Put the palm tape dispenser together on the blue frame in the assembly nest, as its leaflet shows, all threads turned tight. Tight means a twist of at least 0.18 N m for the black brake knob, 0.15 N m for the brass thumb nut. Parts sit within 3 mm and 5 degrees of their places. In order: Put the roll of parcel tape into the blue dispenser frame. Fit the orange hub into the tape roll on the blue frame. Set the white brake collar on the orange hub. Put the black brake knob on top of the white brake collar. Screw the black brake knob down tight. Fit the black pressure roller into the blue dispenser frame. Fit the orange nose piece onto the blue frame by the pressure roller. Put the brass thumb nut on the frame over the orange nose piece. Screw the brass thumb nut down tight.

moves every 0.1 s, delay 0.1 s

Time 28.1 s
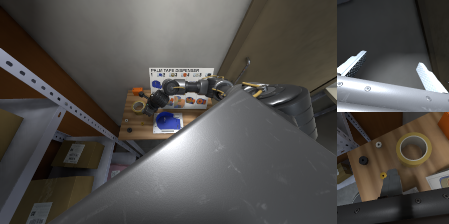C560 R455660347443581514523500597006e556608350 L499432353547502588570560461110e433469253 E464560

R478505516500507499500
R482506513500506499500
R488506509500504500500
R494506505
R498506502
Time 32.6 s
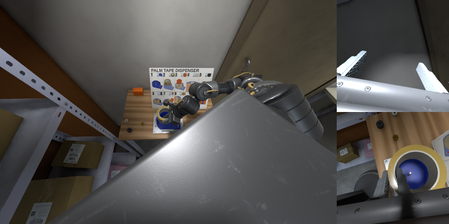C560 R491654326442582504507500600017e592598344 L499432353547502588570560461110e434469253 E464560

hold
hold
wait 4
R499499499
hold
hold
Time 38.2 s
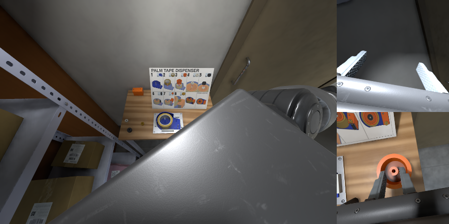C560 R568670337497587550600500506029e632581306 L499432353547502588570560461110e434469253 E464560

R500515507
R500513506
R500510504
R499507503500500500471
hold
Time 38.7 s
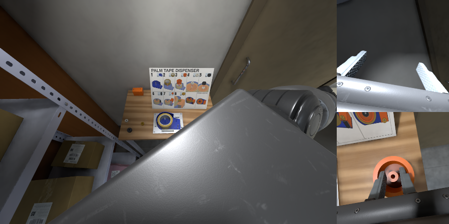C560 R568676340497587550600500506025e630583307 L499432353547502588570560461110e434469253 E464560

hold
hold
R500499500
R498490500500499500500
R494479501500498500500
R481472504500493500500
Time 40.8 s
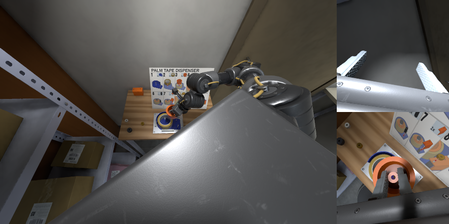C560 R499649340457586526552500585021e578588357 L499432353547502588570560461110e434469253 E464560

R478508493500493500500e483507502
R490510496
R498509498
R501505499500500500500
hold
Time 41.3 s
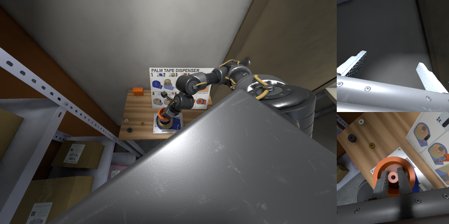C560 R491652337455587522545500589021e575591356 L499432353547502588570560461110e434469253 E464560

hold
hold
hold
R500502500
R500505500
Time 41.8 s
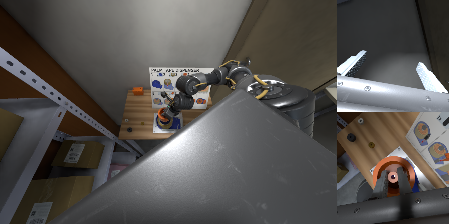C560 R491653338456587522545500589021e575592356 L499432353547502588570560461110e434469253 E464560

R500505500
R500504500
R499505499
R500506499
R500508500
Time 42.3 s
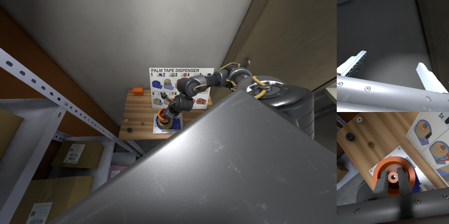C560 R491656337456587522545500589021e577594354 L499432353547502588570560461110e434469253 E464560

R500510500
R500512500500500501500
R500512500
R500512500
R499513500
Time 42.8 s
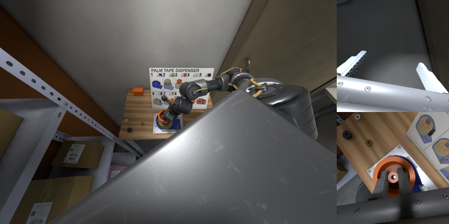C560 R491661338455587522545500590021e581598350 L499432353547502588570560461110e434469253 E464560

R500514500
R500518500
R500519499
R500518499
R500514500
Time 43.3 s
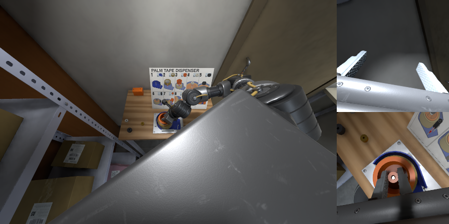C560 R491670337455587522545500589021e585603344 L499432353547502588570560461110e434469253 E464560

R500510500
hold
hold
hold
hold
R500501500500500499510
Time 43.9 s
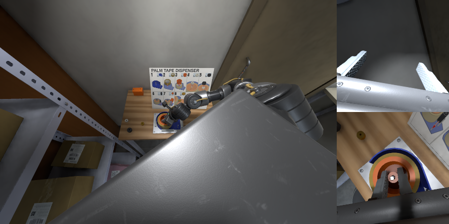C560 R491673338455586522545500589021e586604342 L499432353547502588570560461110e434469253 E464560

R500501500500500499506
hold
hold
R500498499
R500488499
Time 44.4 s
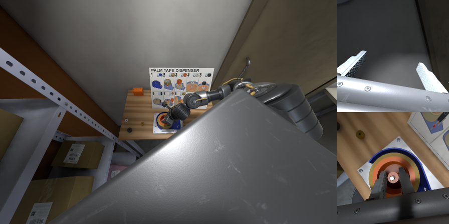C560 R491673337456587522545500589027e585604343 L499432353547502588570560461110e434469253 E464560

R497478500500500500513
R483473501500499501500
R467476502500497501500
R453486503501496501500
R446497503501495501500
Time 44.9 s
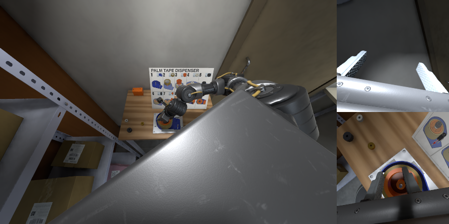C560 R479663338453586521542500591040e571603350 L499432353547502588570560462110e434469253 E464560

R444504502501494501500
R445507502501493502500
R445509502501492503500
R446510502501492503500
R446511503501493503500
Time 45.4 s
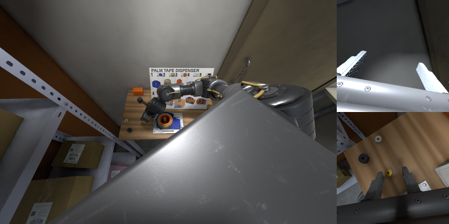C560 R451667340448584516530500595040e548608350 L499432353547502588570560461110e434469253 E464560

R445513503501494503500
R449516502500494502500
R454517502500495502500
R465516502501496502500
R478516501
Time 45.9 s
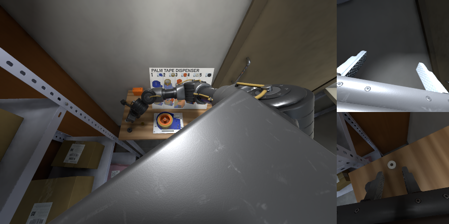C560 R426675341444582511520500598040e529610345 L499432353547502588570560461110e434469253 E464560

R490513501
R497510500
R500506500
R500502500
hold
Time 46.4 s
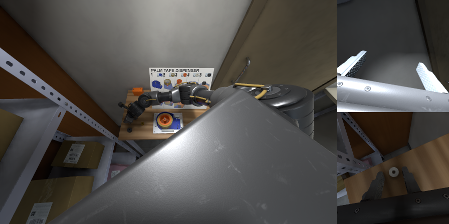C560 R423679342444582512520500598040e526612343 L499432353547502588570560461110e434469253 E464560

hold
R496508501
R493515502
R492515501500499500500
R494510500
R497505500
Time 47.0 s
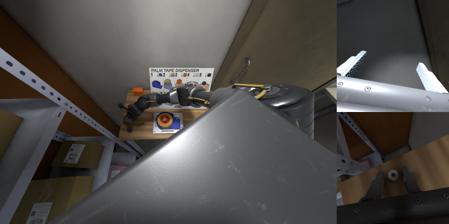C560 R421684342443582511519500598040e522612341 L499432353547502588570560461110e434469253 E464560

hold
R500500500
R500500500500500501460
hold
hold
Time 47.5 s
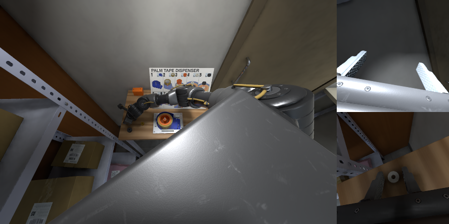C560 R420685342443581511519500598039e522613341 L499432353547502588570560461110e434469253 E464560

hold
hold
hold
R501498500
R503489500
R507479500500501500500
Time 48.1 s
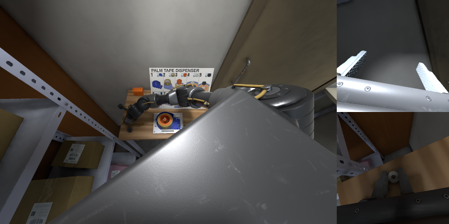C560 R420684342443581511519500598023e523612342 L499432353547502588570560461110e434469253 E464560

R522472499500503499500
R537472497500504499500
R548474497500505500500
R552478497499505500500
R553481498499506500500
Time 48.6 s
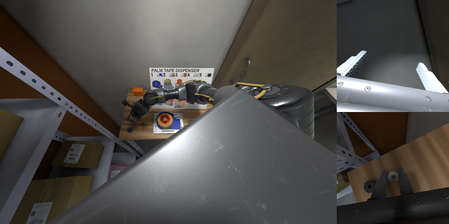C560 R434672341444581515525500597023e536611347 L499432353547502588570560461110e434469253 E464560

R554483497500506500500
R553484497500507500500
R553485497500507499500
R554486497500506499500
R555488496500506500500
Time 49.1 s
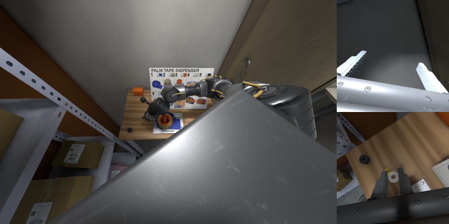C560 R464662339446581521536500593023e565605350 L499432353547502588570560461110e434469253 E464560

R554490497500506500500
R550494497500505500500
R539500497
R528505498500502500500
R515507499
